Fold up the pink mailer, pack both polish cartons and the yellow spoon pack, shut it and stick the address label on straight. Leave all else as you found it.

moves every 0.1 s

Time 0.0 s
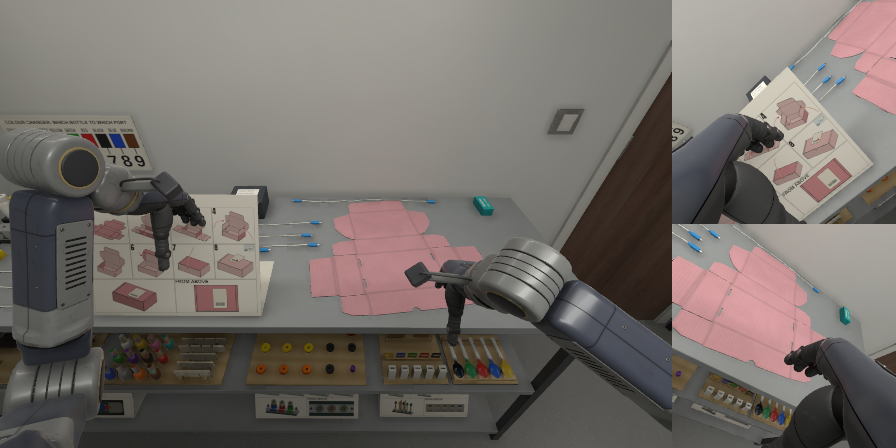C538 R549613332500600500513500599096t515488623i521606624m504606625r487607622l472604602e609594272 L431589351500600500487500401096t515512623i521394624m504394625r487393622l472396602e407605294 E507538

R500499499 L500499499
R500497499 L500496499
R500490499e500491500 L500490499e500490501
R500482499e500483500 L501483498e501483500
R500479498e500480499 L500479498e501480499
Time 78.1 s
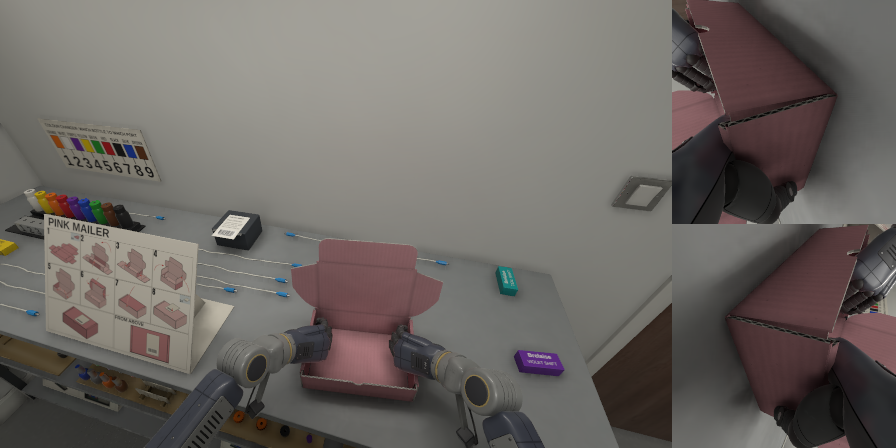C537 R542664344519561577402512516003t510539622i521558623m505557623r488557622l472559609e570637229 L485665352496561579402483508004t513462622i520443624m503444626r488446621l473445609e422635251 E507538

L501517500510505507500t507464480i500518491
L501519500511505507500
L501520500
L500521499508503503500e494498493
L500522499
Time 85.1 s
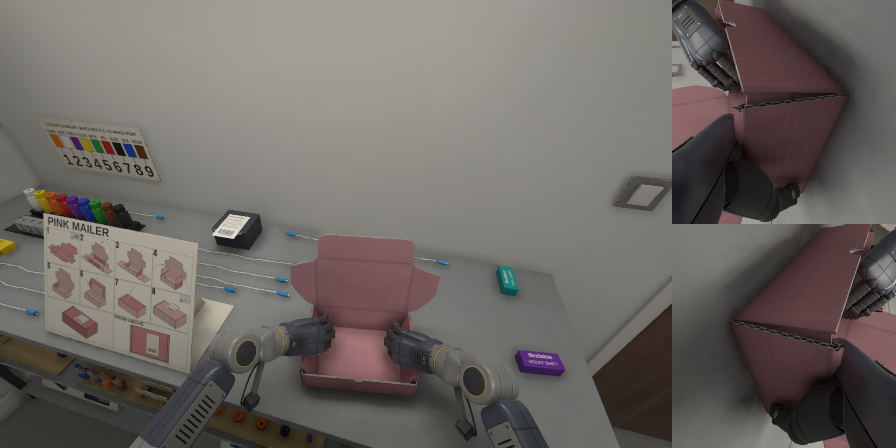C537 R542665346518564575402512514016t515540623i521573625m504569625r487566621l472570609e573637233 L485664352505569572400499508024t515465624i521423625m504428625r487430621l472426609e420634253 E507538

Rm500489496 L501482502494501488500t500502499i500496500m500496500r500495500l500495500
Ri499480494r500501500 L501479500494501489500t500520500i500487500m500488500r500488500l500489500
R498501499502498500500 L499477496493501491500t500531499i500479499m500482499r500485500l500484499
L495476494492501493500t500531499i500479499m500485500r500488500l500489500
R500501500t506536478i499479494m501487495r500498500l500501500 L492475493490501495500t500513500i500488500m500496500l500497500
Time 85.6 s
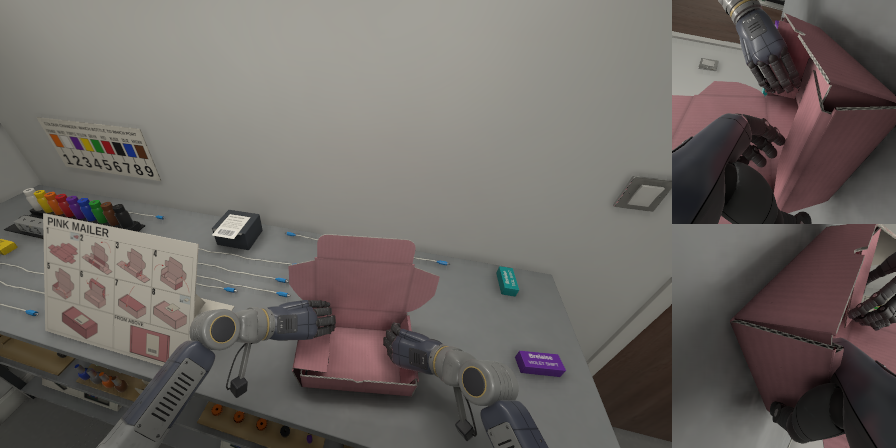C537 R542665346518563575402512513015t515541623i521573625m504569625r488566621l472569609e574637232 L484653351517576563402516508073t515494624i521402625m504410625r487415621l472409608e415631257 E507538

L491475492488501497500t500500501i500500501m500503500
L493478493484499499500t500495501i500507501
Rr500503501 L496482494480498501500i500509500
L498484496479497503500i500507500
L499486497479496503500i500506500
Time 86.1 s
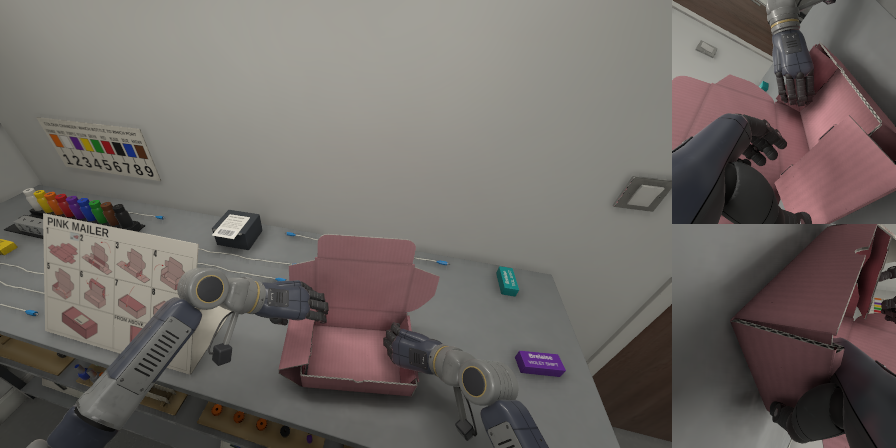C537 R542665346518563575402512512015t516541623i521573625m504569625r488567621l472570609e574637232 L481643347517592535402518500069t515494625i521407625m504413625r487413621l473413610e407622271 E507538

Rr500499500l500499500 L499488496482497503500i500506500
L499491497486498502500e494483522
L500495498492498501500e497489513
Rr500502500l500501500
L501500499500500500500
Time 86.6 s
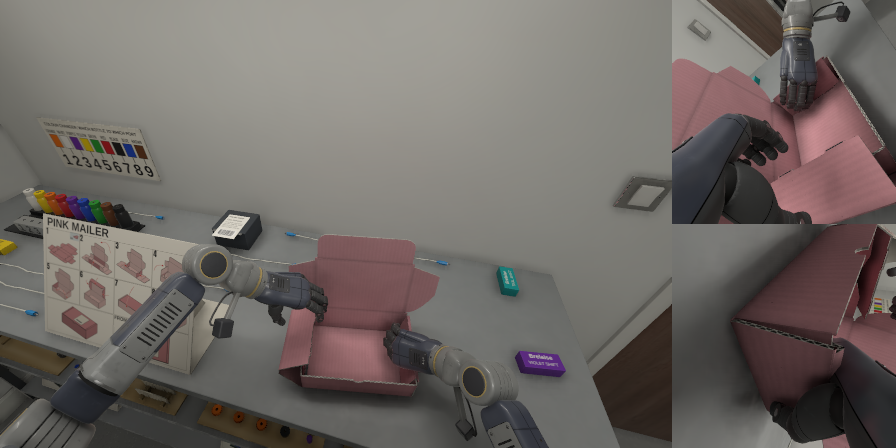C538 R542665346518563575402512512015t516541623i521573625m504569625r488567621l472570609e574637232 L480639345513598515401514493066t515494625i521413625m504413625r487413621l473413610e405615280 E507538

L500500499
Rr500497499l500499500 Ll500496499
Rr500495499 Lt500502500i499498501m500505499r500501500
Lt500507500i498491501m501521490r500516496l500503500
Rr500501500l500501500 Lt500514499i496486499m502539469r501539479l504533497
Rr500504501 Lt501516499i496486498m502535460r502542459l507551475
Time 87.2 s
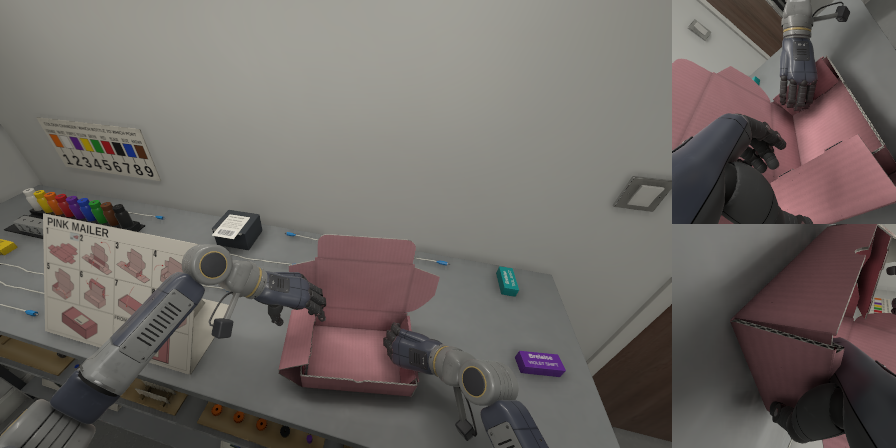C538 R542665346518563575402512512015t516541623i521573625m504569625r488565621l472569609e574637232 L480639345513598515401514493066t515498625i519406626m504428619r487423619l473415610e405615280 E507538

Lt501512498i497491497m502520463r503529455l505541454
Rr500499500l501500500 Lt500506499m501506479r502510470l502515455
Ll499500476
Lm500500497r500500496l500499494
Rr500501500l500499500 Lr500499496l500499497
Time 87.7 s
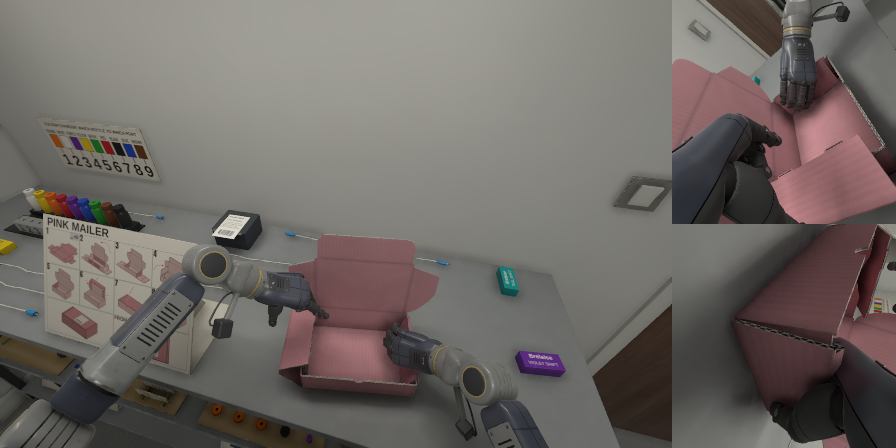C538 R542665346518563575402512512015t516541623i521573625m504569625r488566621l473570609e574637232 L480639345513598515401514493070t515512623i516399625m506457575r490461570l478462562e405615280 E507538

Lr500499496l501499498
Lr500500498
Rr500499500 Lr500500499
hold
hold
Rt505535479r500501500
hold
hold
Rr500499500
hold
hold
Rr500501500
hold
hold
Rr500499500
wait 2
Rr500501500
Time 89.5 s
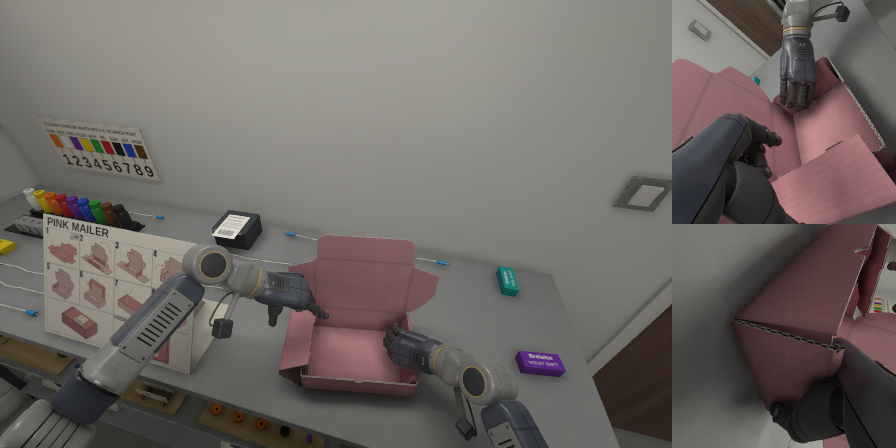C538 R542665346518563575402512512015t516541623i521573625m504569625r488566621l473569609e574637232 L480639345513598515401514493070t515512623i516399625m506456575r490460566l479461560e405615280 E507538

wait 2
Rr500499500
L504500498499500501500t500487501i499507500
L508501496498499501500t500483500i499511500
Rr500501500 L511502495497498501500t500485498
L513502494496497502500t500490493i500510490
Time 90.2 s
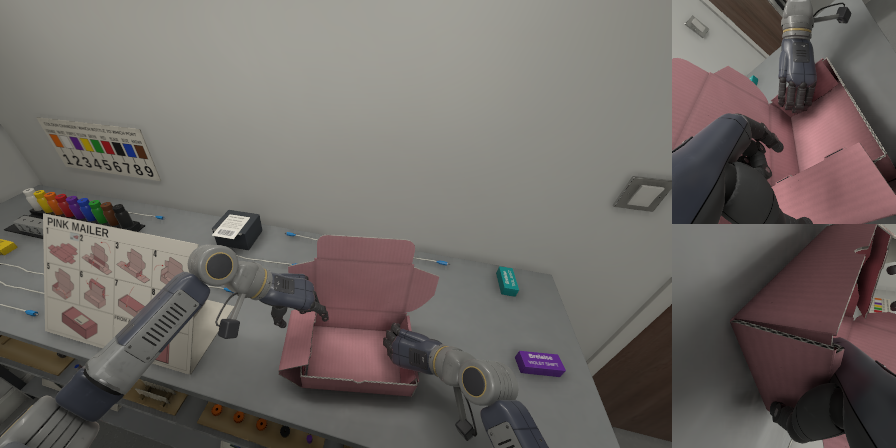C537 R542665346518563575402513512015t516541623i521573625m504569625r488566621l473569609e574637232 L483640344511599512401513491049t515497623i515409625m506456575r490460566l479461560e406615281 E507538

L513502494496497502500t501488485i501512483
Rr500499500 L512503494496497502500t501490486i501511484
L512503494496498502500t501489490i501509491
L513502494497498502500t500495496i501503497m500500499
Rr500501500 L512502495497497502500t501487496i502511496m500500497r500499498l500500498
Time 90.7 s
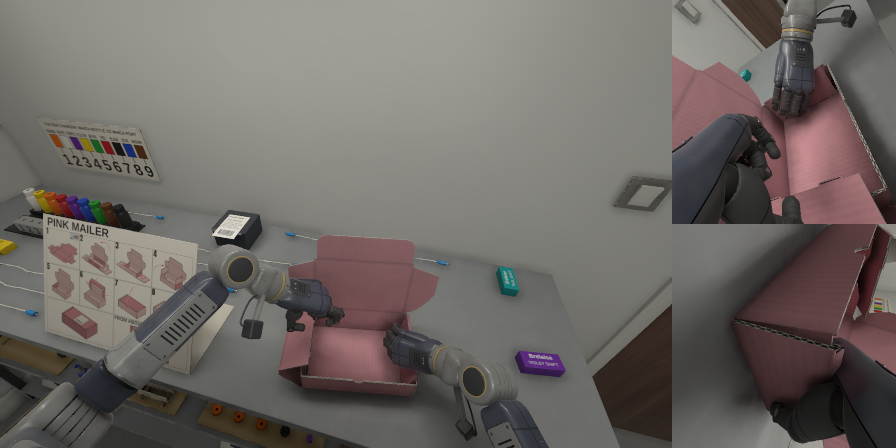C538 R542665346518563575402512512015t516541623i521573625m504569625r488566621l473569609e574637232 L489641341507600505401507485025t516481607i516425608m506456575r490460566l479461560e408615285 E507538

L512502495497497501500t501496499i501504500m500501500r500499500l500501500
L512502495496498501500i500502501m500500501l500500501
L513503494496498502500t500503501i500499502r500500501l500500501
Rr500498500 L512503494497497502500t500496498i501508497m500500498r500500498l500500499
L512502494497497502500t499500500i499500500m501500500r500501500l501500500e504497508
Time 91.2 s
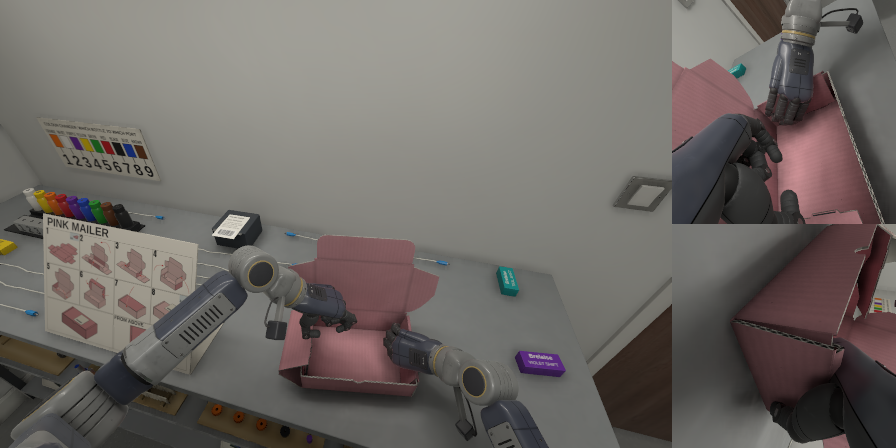C538 R542665346518563575402512512015t516541623i521573625m504569625r488567621l473569609e574637232 L495643338504600499402503480018t517477606i517430608m506456574r490459566l479461560e412615289 E507538

L512502494496498501500i499498501m500500501l500500501
Rr500503500 L511502495496498501500t500503501m500500501r500500501l500500501
L508507497497498502500
L502516498499499503500
Rr500495499 L499521499499500504500
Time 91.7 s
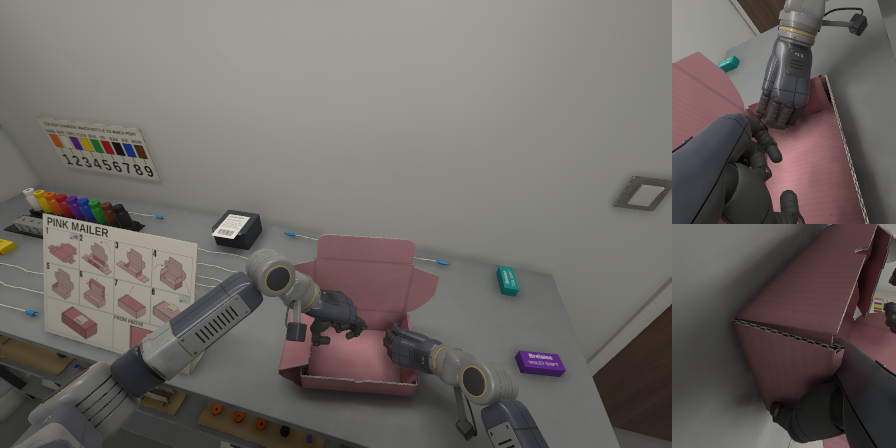C538 R542665346517563575402512512015t516541623i521573625m504569625r488568621l473569609e574637232 L500647336500600493403498476019t517477606i517430608m506457574r490460566l479461560e415614291 E507538

L497522500499500504500
L493518499500500503500
Rr500504501 L487509500
L483502501501500499500
L482500500500500498500e489500490
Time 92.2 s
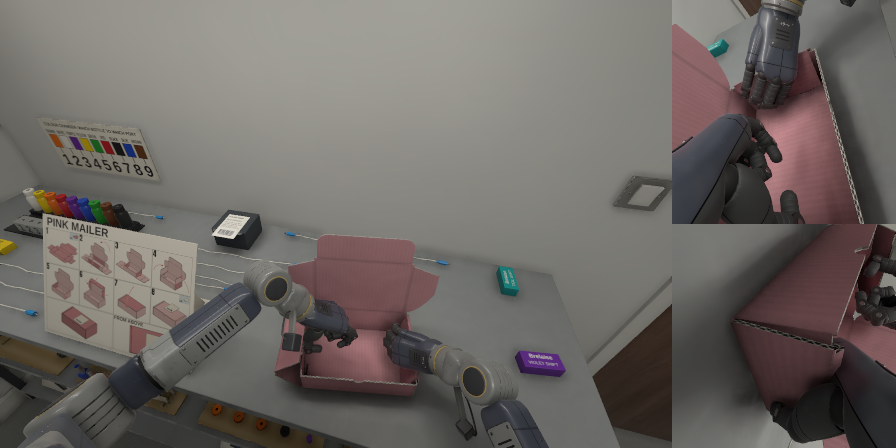C538 R542665346517563575402512512015t515541623i521573625m504569625r488566621l473569609e574637232 L496655336496600492403494476019t517477606i517430608m506457574r490460566l479461560e413617288 E507538

Rr500498499 L482499500500500498500
Rr500496499 L483499501501500497500
L483499500501500495500
L483498500502500493500
Rt506534480m500486495r500502501 L484499500502500492500
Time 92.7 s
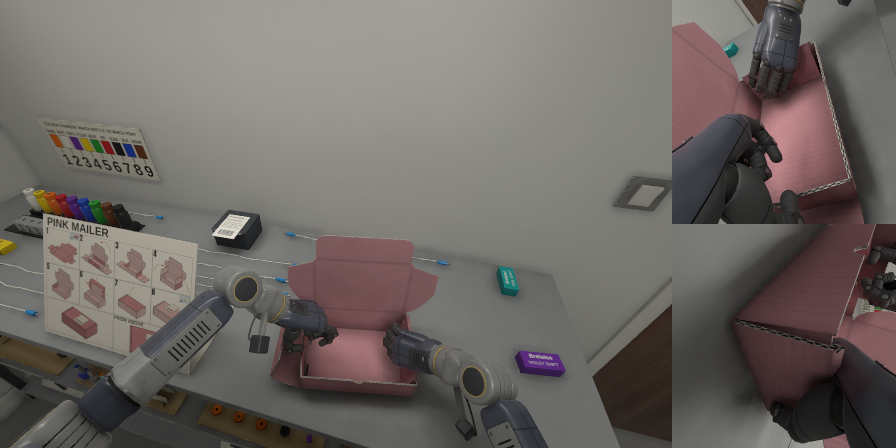C538 R542665346518563575402513513015t515541623i521573625m504569625r488565621l473569609e574637232 L486654337503600494403501476019t517477606i517430608m506457574r490460566l479461560e408619279 E507538

L485500500502501492500
L489502500502501492500
L496504500502500490500
L500505500501500492500
L501502500500500496500
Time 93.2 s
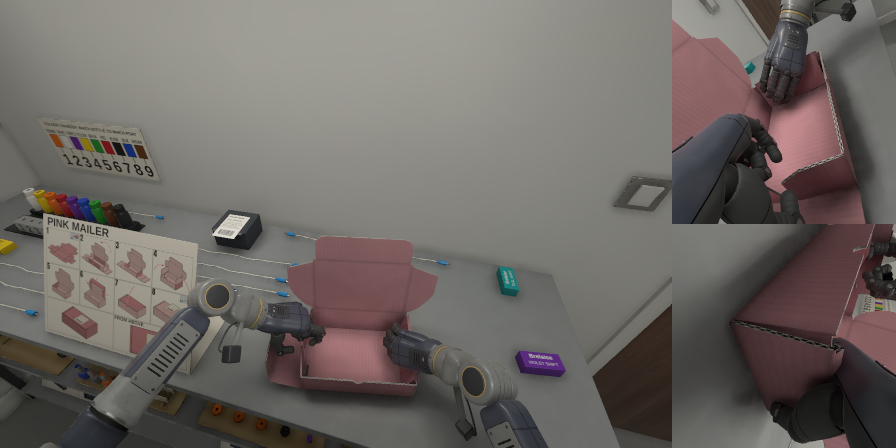C537 R542665346518563575402513513014t515541623i521573625m504569625r488567622l473569609e574637232 L481656338521598497405520477019t517477606i517430608m506457574r490460566l479461560e409624270 E507538

hold
Lt500500501
hold
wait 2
L501499498t500500499
hold
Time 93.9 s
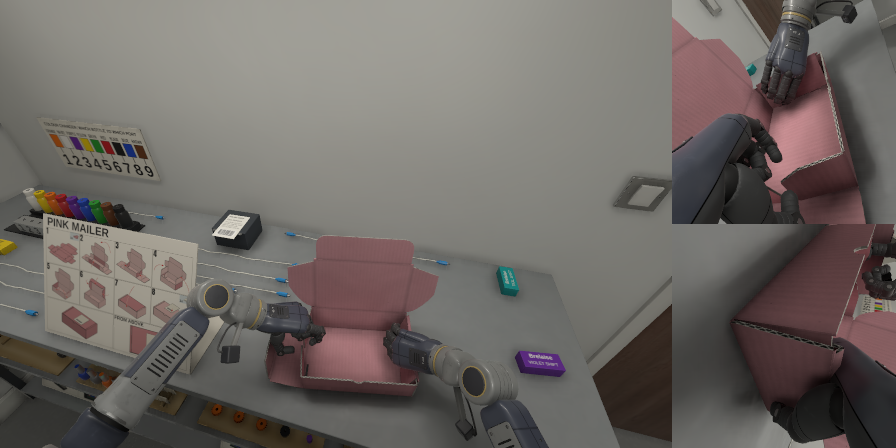C537 R542665346518563575402513512014t515541623i521573625m504569625r488567622l473569609e574637232 L481656338522598497405521477019t517477607i517430608m506457574r490460566l479461560e409624270 E507538

hold
hold
L501506498500499500500t501495500i501505500
L501512497
L501513497i501505500e501502497
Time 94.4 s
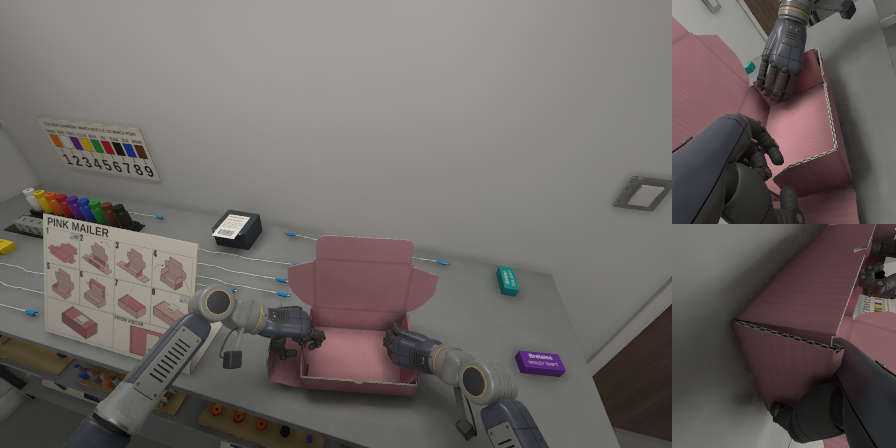C537 R542665346518563575402513512014t515541623i521573625m504569625r488567622l473569609e574637232 L482659337522597497405521476012t518473606i518434608m506457574r490460566l479461560e410625268 E507538

L500511498t500498500i500505500
L500507499i500505500
L500503499499500500500t500498500i501505500
L501501499t500497500i501505500
L501501500500500500500t500496500i501505500
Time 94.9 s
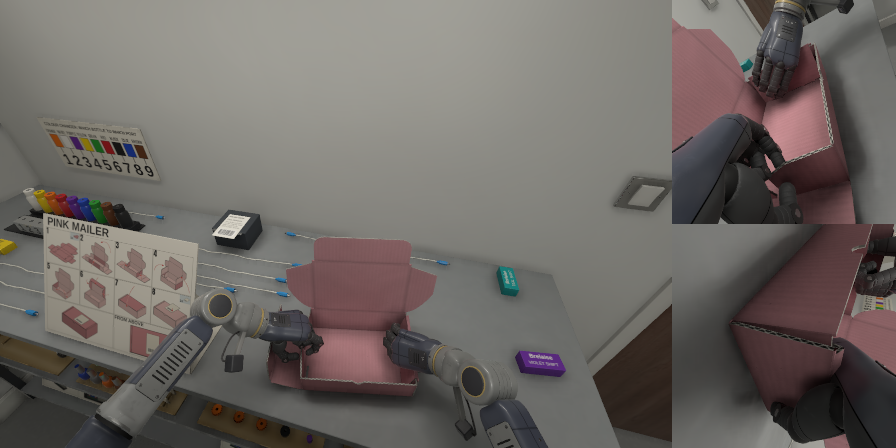C537 R542665346518564575402513513014t515541623i521572625m504569625r488567622l473569609e574637232 L482662337522597496405521476006t518470606i519441608m506457573r490460566l479461560e410625268 E507538

Lt500496500i500505500
Lt500496500i500505500
Lt500497500i501505499
Lt500497500i501504499
Lt500497500
